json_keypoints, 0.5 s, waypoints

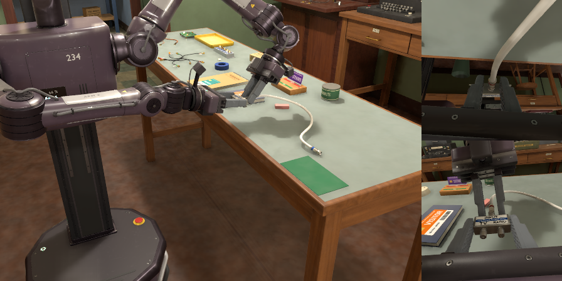R 274 450 880, -8 97 -23, 100 8 0, 54. L 271 491 875, 11 -66 -74, 99 8 8, 23. Camera 1216 -47 1312, -81 35 -47, 41 91 -2
{"right": {"points": [284.0, 333.7, 907.4, 237.5, 447.2, 880.3, 311.2, 453.2, 880.2]}, "left": {"points": [257.7, 570.2, 964.0, 292.9, 492.6, 876.8, 249.7, 489.0, 873.4]}}

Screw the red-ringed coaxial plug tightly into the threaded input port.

{"right": {"points": [284.3, 333.7, 907.5, 242.6, 447.6, 880.5, 306.8, 452.9, 880.4]}, "left": {"points": [325.8, 574.6, 940.4, 288.6, 491.1, 859.7, 256.7, 488.3, 888.9]}}
